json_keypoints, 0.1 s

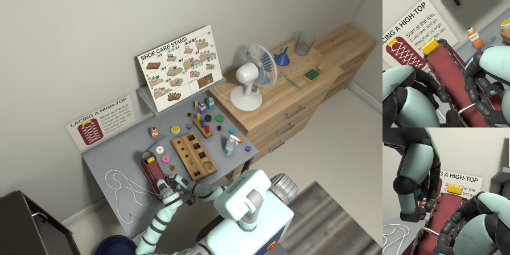R 479 70 113, 51 61 -61, 82 -12 56, 0, tips 15 32 91, 16 44 92, 5 37 57. L 475 97 133, 22 -16 -96, -97 -2 -22, 6, tips 15 -26 90, 15 -53 92, 5 -37 62. Base. Camera -18 365 1505, 42 -36 -83, -62 -78 3
{"right": {"points": [417.9, -3.0, 186.7, 470.9, 70.9, 107.8, 487.3, 68.4, 119.1], "thumb": [14.8, 31.6, 90.8], "index": [15.8, 43.7, 91.7], "middle": [5.3, 37.2, 57.0]}, "left": {"points": [448.0, 116.6, 248.9, 461.7, 97.2, 130.6, 487.3, 97.6, 136.4], "thumb": [14.8, -26.1, 90.4], "index": [15.3, -53.2, 92.0], "middle": [5.1, -36.7, 62.1]}, "base": [0.0, 0.0, 0.000]}

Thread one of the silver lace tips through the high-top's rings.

{"right": {"points": [418.2, -2.8, 187.5, 471.3, 71.1, 108.5, 487.7, 68.7, 119.8], "thumb": [14.8, 33.5, 89.7], "index": [16.4, 41.5, 90.4], "middle": [5.2, 37.4, 57.3]}, "left": {"points": [447.0, 115.2, 249.2, 460.7, 95.8, 130.8, 486.5, 96.2, 136.7], "thumb": [14.9, -26.1, 90.4], "index": [15.2, -53.1, 91.9], "middle": [5.1, -36.7, 61.8]}}
